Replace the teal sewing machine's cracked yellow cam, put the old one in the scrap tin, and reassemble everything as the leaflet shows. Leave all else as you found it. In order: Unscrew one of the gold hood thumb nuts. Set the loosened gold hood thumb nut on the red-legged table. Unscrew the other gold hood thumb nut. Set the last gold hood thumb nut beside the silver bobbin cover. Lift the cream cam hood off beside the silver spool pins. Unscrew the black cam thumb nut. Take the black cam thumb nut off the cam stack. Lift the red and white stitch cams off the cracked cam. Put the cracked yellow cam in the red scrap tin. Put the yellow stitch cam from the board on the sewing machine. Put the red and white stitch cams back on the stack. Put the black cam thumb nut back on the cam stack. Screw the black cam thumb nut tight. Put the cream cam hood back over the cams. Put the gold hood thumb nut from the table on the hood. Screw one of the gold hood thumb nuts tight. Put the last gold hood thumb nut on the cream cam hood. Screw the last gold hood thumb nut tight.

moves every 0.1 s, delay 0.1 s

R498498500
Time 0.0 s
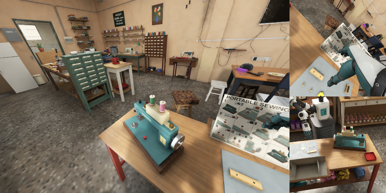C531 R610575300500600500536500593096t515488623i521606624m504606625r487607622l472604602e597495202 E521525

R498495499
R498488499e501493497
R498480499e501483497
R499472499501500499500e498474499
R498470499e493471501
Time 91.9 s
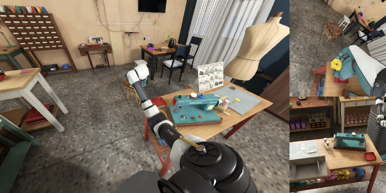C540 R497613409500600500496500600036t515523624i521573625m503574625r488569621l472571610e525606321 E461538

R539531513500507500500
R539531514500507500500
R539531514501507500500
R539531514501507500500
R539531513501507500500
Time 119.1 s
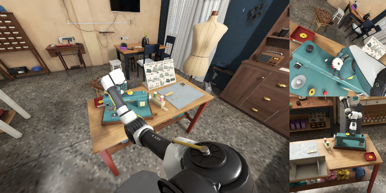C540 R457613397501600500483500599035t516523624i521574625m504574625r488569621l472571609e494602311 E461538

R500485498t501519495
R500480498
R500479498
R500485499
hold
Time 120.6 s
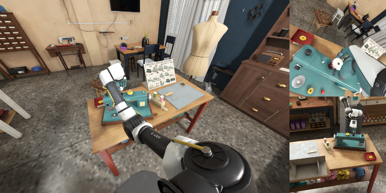C540 R457605397500600500483500599035t515523624i521574625m503574625r488568621l472571609e492598313 E461538

R512491501
R526484503500499501500
R536481505
R537485504
R529496502
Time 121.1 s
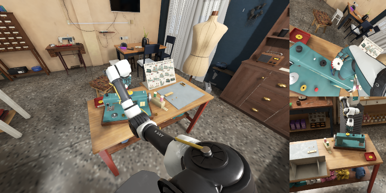C540 R469600399499600500482500598035t515523624i521574625m503574625r488568621l472571609e501599318 E461538

R517506500499499499500
R507507499
R502501499500500500500t500519495
hold
hold
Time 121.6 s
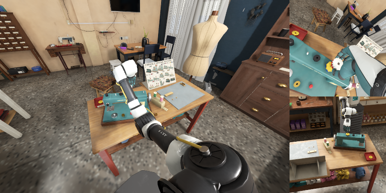C540 R474602400500600499482500598035t514523624i521574625m503574625r488568621l472571609e505601318 E461538

hold
R500501498
R499503498501501499500
R499505498
R499504498
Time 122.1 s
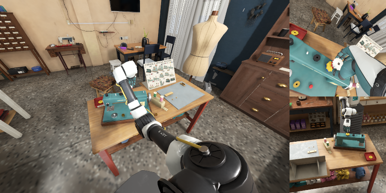C540 R474604400501600500483500598035t514523624i521574625m503574625r488568621l472571609e505602318 E461538

R500505498
R500504499
R500502499
hold
hold
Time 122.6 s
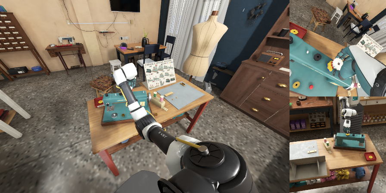C540 R474606400501600500483500598035t514523624i521574625m503574625r488568621l472571609e505603317 E461538

hold
R500502498
R500505498500499500500
R500506498500497500500
R500504499500497500500
R500503499500502500500
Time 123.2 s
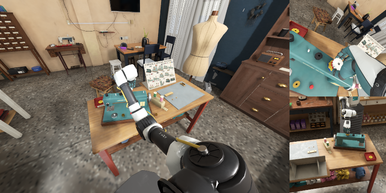C540 R474609400501600500480500598035t514523624i521574625m503574625r488568621l472571609e507605316 E461538

R499503499500507500500t502519495
R499506498500504500500
R500508498500499500500
R501505498500497500500
hold
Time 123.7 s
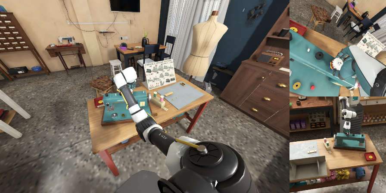C540 R474612400500600500483500599035t515523624i521574625m503574625r488568621l472571609e507606315 E461538

hold
Rt501514497i500490498m501495499
Rt500505499i500497499m500498499
R500499498t500499500i500501500m500501500r500501500l500501500
Rt500497500i500503500m500503500r500504500l500504500
Rt500495500i500505500m500505500r500506500l500506500
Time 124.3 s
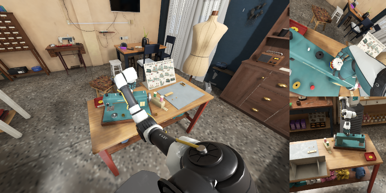C540 R474612400500600500483500598038t515522624i521575625m503576625r488569621l472571609e507606315 E461538

Rt500493500m500505500r500509500l500509500
Ri500502500m500501500
Ri500499500
R499495499r500502500
R498481498
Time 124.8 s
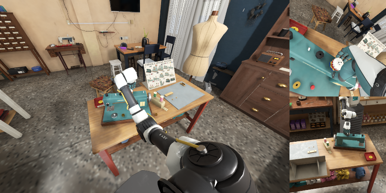C540 R474612400500600500483500598049t514515624i521579625m503579625r488578621l472581609e507606315 E461538

R493468497t501501500r500499500l500498500
R476471495t501507500i500497500m501499500r500498500
R460485493t500502500i500498500m501497500
R458500493t500507500i500496500
R469507495t500499500i500499500
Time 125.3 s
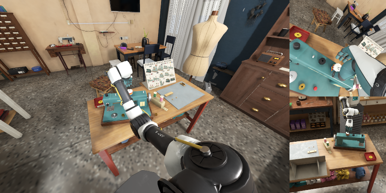C540 R463603398500600500483501598043t515519624i521576625m504577625r488577621l472579609e495599315 E461538

R484507496t500498500
Ri500501500
Ri500501500
hold
hold
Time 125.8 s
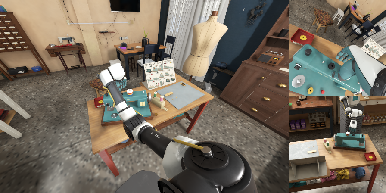C540 R457606397500600500483500598044t515517624i521576625m504576625r488577621l472579609e492598313 E461538

R498508499
R498517500501501501500
R499519499
R500514499
R500510499
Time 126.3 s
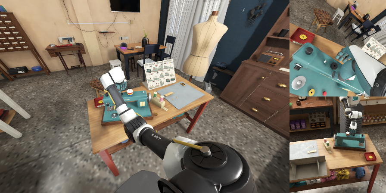C540 R456612398500600500484500599044t515517624i521576625m504576625r488577621l472579609e494602311 E461538

R500508498t500506500i500494500m500494500r500494500l500494500
R500505498t500512500i500488500m500488500r500488500l500488500
Ri500488500m500488500r500488500l501488500
Rt500510500i500494500m500495500r500495500l501495500
Rt500499500i500496500m500499500r500496500l500496500
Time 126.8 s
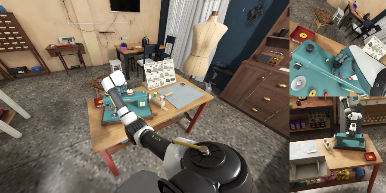C540 R456616398500600501484499599023t515527624i521565626m504565625r488565621l472567609e494603310 E461538

Rt501505498i500496499m500498499r500495500l500495500
Rt501513496i499492497m500495498
Rm500496499
Rt501514497i500493498m500495499r500498500l500498500
R500492499
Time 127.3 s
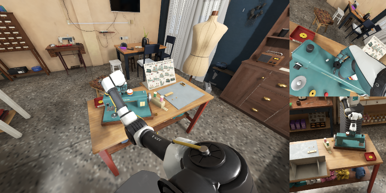C540 R456616398500600500484499599020t515529624i521563625m504565625r488560621l473562609e494603310 E461538

R500485499i500492498
R499480499m500494498r500499500
R499480498
R500486498
hold
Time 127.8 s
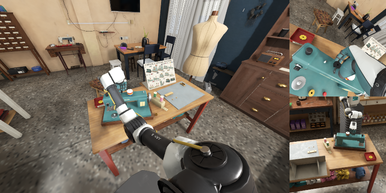C540 R456609398500600501484499599020t515529624i521563625m504565626r488559621l472561609e493600312 E461538

hold
hold
R509484500
R520471501500499499500
R533469503t502513496
